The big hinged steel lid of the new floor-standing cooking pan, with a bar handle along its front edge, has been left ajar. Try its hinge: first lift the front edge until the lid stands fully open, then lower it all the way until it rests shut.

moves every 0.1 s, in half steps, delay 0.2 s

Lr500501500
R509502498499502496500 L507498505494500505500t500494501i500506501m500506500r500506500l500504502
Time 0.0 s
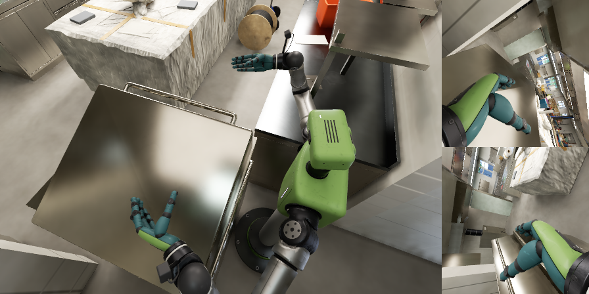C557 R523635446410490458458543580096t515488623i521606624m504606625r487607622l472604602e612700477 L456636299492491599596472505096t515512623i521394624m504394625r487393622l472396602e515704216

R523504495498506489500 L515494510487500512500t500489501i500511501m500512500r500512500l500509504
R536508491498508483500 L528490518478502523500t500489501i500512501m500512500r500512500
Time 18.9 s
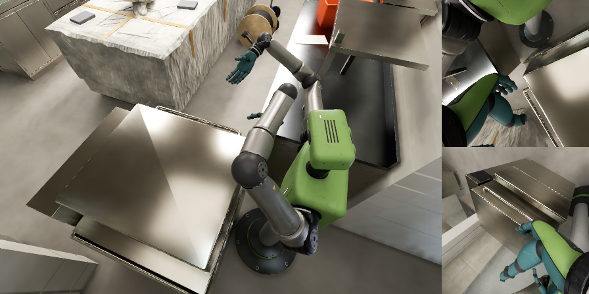C557 R516656463441481422472596499096t515488623i521606624m504606625r488606622l472605602e621685476 L538677399428562530435424500062t515492624i521415625m504414625r487414622l472412609e519624314

hold
hold
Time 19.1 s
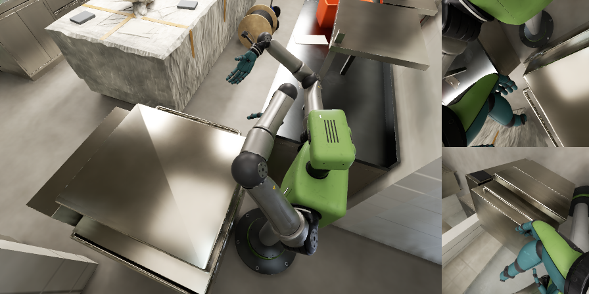C557 R516656463441481422472596499096t515488623i521606624m504606625r488606622l472605602e621685476 L538677399428562530435424500062t515492624i521415625m504414625r487414622l472412609e519624314

hold
hold
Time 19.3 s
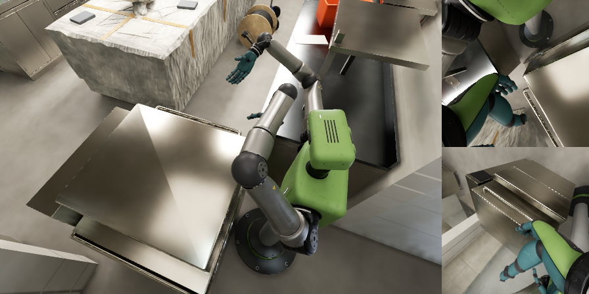C557 R516656463441481422472596499096t515488623i521606624m504606625r488606622l472605602e621685476 L538677399428562530435424500062t515492624i521415625m504414625r487414622l472412609e519624314

done
